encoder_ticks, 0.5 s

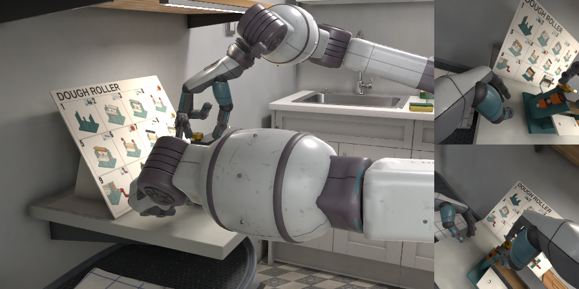R joints 141 -2 -86 87 68 -82 72, 706 337 1042, 4 0 -100, 95 32 3, 23, tips 22 30 153, 22 92 155, 9 54 93. L joints 112 88 -80 96 134 -49 24, 697 469 922, -6 -86 -51, -95 -10 28, 24, tips 22 -36 153, 30 -80 155, 6 -80 155. Torso joints 281. Base. Camera 235 1229 1249, 43 -87 -23, -90 -44 0
3658,2028,1072,3035,2823,1116,2865,23,22,30,153,22,92,155,9,54,93,3326,3047,1137,3146,3577,1487,2324,24,22,-36,153,30,-80,155,6,-80,155,281,0,0,2048

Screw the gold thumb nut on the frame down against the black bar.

3663,2067,1073,3098,2828,1104,2888,19,22,29,153,23,83,154,9,54,92,3326,3047,1137,3145,3577,1486,2324,24,22,-36,154,30,-80,155,6,-80,154,280,0,0,2047
